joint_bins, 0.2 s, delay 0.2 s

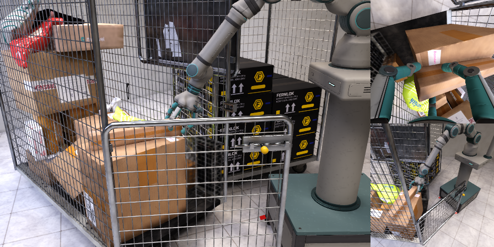R joints 7 53 25 65 24 12 -30, 729 -126 613, 45 3 -89, 89 1 45, 89, tips 0 -42 179, 32 19 179, -73 42 179. Camera 666 1256 1138, 1 -94 -35, -100 -1 -2

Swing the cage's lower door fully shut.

117 104 126 163 76 119 182 106 128 128 128 128 128 128 134 125 128
